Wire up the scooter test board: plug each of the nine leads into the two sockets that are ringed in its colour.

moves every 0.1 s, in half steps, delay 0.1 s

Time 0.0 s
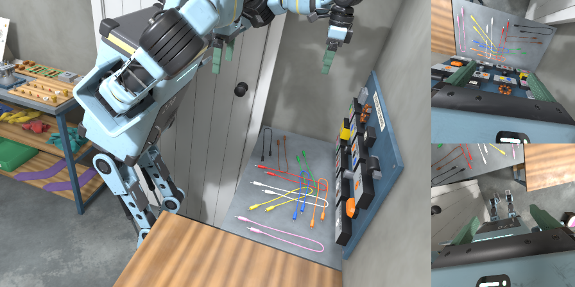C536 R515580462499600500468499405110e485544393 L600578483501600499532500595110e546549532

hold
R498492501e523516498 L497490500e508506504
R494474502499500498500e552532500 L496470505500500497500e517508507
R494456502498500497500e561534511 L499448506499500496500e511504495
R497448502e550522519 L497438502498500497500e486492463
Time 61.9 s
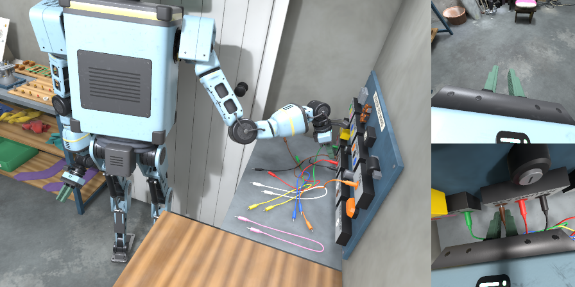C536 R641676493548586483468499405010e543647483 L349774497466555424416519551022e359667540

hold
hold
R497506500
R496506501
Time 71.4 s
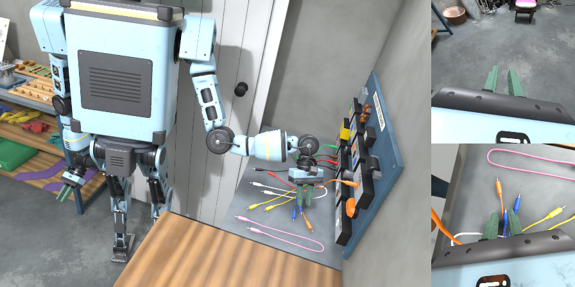C536 R601690435506588453401498484022e524655476 L349774497466555424416519551022e359667541

R504512485520494503500
R504520485520494503500
R504526488516494501500
R501528494508496501500
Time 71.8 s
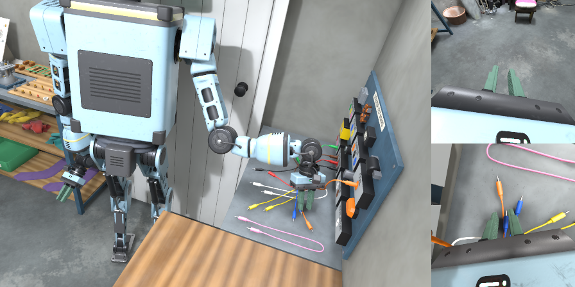C536 R601694432506594466402498480022e526652474 L349774497466555424416519551022e359667541

R498524501
R500514503
R500506503
R498500511
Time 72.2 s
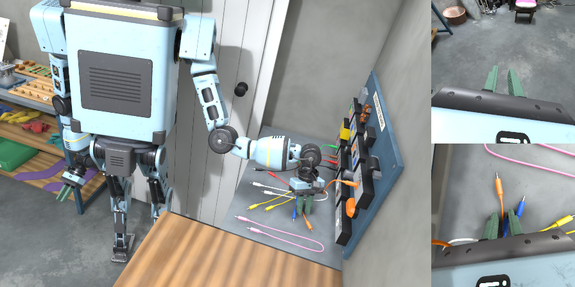C536 R601697432505594466402498479022e526653475 L349774497466555424416519551022e359667541

R495500521
R496500525
R496500525
R496500515
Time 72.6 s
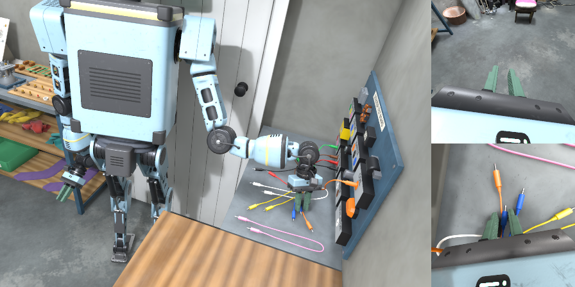C536 R600697437506594466402498479022e524655477 L349774497466555424416519551022e359667541

hold
hold
R500500500500500500478
hold
hold
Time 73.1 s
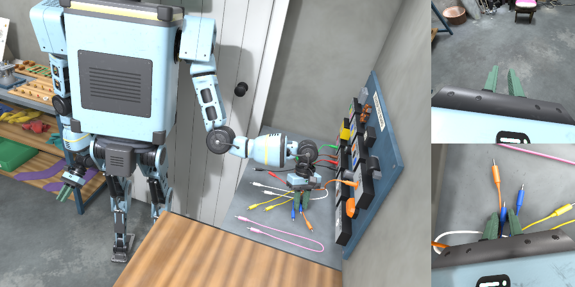C536 R600697438506594466402498479016e524655477 L349774497466555424416519551022e359667541

hold
hold
hold
R500484500
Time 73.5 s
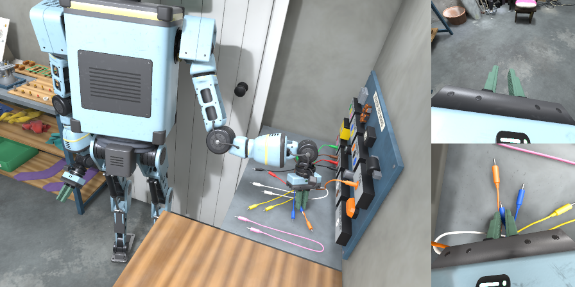C536 R600697438506594466402498479010e524655477 L349774497466555424416519551022e359667541

R502460503
R508432514500496500500
R514410527497490500500
R524400537493478497500
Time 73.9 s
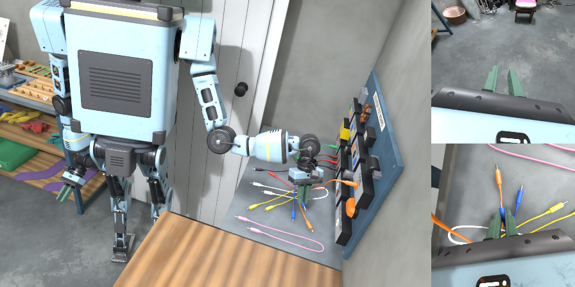C536 R601686440507594466403498477010e526653476 L349774497466555424416519551022e359667541

R534396545490462497500
R538400547488450496500
R539406548488444494500
R536412558490440493500e513474474
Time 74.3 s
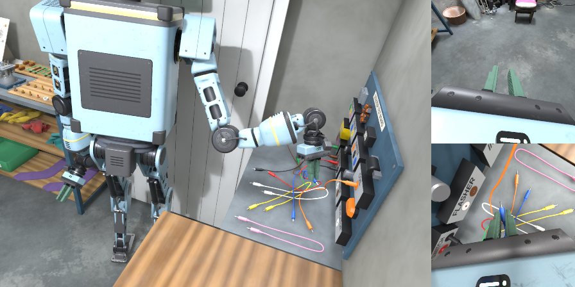C536 R609664450520591463414498449010e529649471 L349774497466555424416519551022e359667541

R534416569490440493500e513476476
R532428583491446491500e518480487
R532438595494450492500e529482499
R535448602497456492500
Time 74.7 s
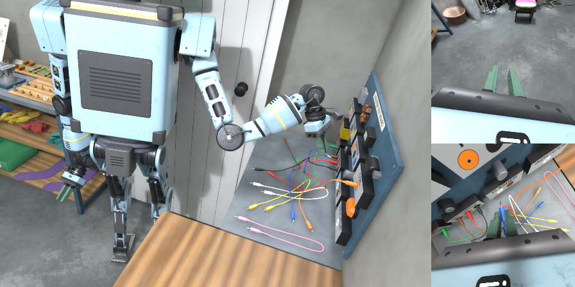C536 R616647466541586470444498417010e534644468 L349774497466555424416519551022e360667540

R540454602498464494500
R543458589499474496500
R548466571500484497500
R553480541500492497500
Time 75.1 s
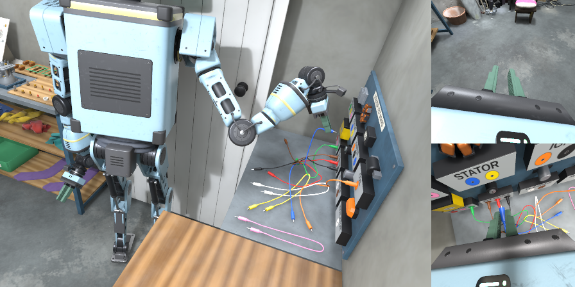C536 R625638487550584480466498406010e546639473 L349774497466555424416519551022e359667540

R554492511
R544498496500500500500
R527500493
R514500495
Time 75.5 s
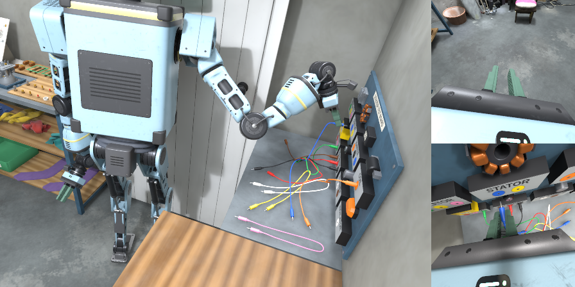C536 R635636489551584481467498405010e551636476 L349774497466555424416519551022e359667540

R503500498
hold
hold
hold
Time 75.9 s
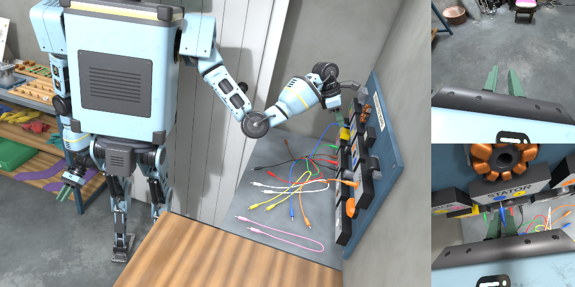C536 R636636489551584481467498405010e551635476 L349774497466555424416519551022e359667540

hold
hold
hold
hold
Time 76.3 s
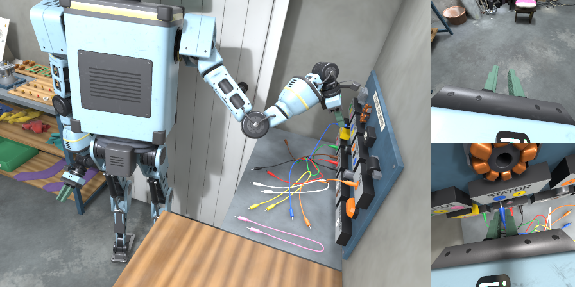C536 R636636489551584481467498405010e551635476 L349774497466555424416519551022e359667540

R503500500
R506500498500498500500
R510500498
R510500498
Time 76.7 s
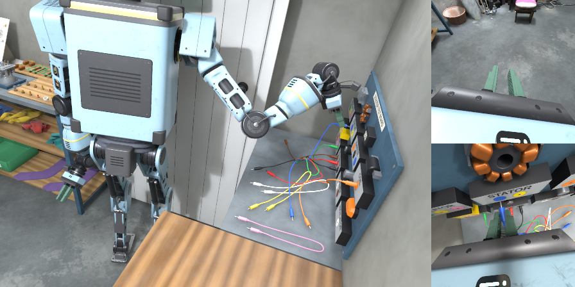C536 R637636489551584481468498405010e552635476 L349774497466555424416519551022e359667540

R510500498
R509500496
R511500495
R512500496
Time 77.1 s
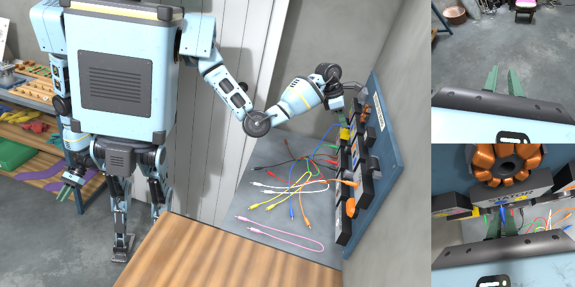C536 R639636488550584482468498405010e553634476 L349774497466555424416519551022e359667540

R514500495
R515498494
R518500495
R520500493
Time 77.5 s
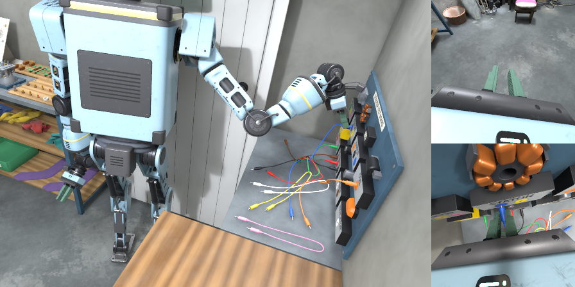C536 R640636488549585482468498405010e554633477 L348774497466555424416519551022e359667540

R524500493
R526500492499500496500
R523502491500500497500
R504504499499500498500
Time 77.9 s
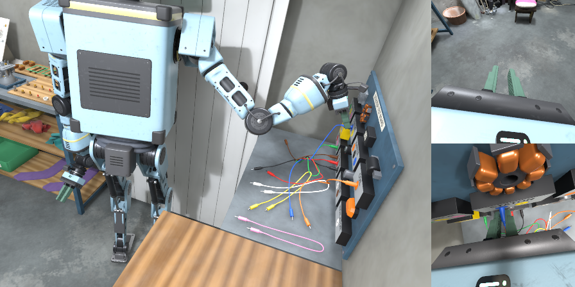C536 R641636487548586482468498405010e555632477 L348774497466555424416519551022e359667540

hold
hold
hold
hold
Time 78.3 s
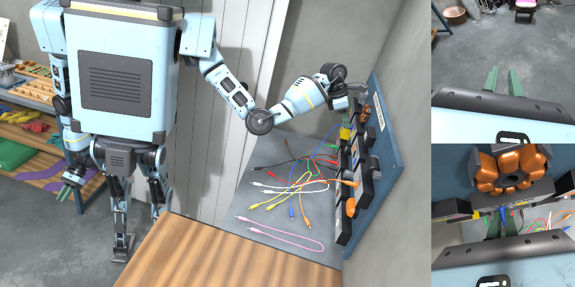C536 R641636487548586482468498405010e555632477 L349774497466555424416519551022e360667540

R500504500
R496504501
hold
hold
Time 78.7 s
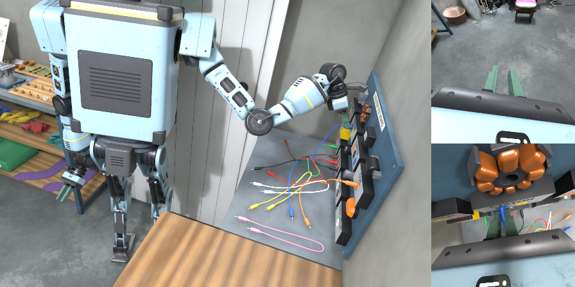C536 R641636487549585482468498405010e554633477 L349774497466555424416519551022e360667540

R496502501501500502500
R498500501500500500500
hold
hold
hold
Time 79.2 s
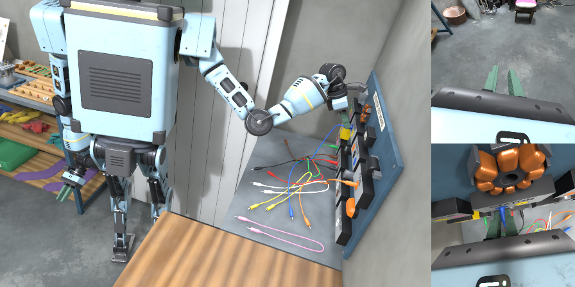C536 R641636487549585481468498405010e554633477 L349774497466555424416519551022e359667540

R500500500
hold
hold
hold
R500500500500500500512
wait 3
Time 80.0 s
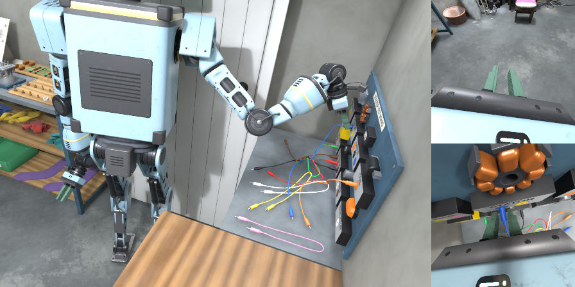C536 R641636487549585481468498405022e554633477 L349774497466555424416519551022e359667540

hold
R492492503
R481478508501498502500
R479468519501486502500
R484466536501468502500
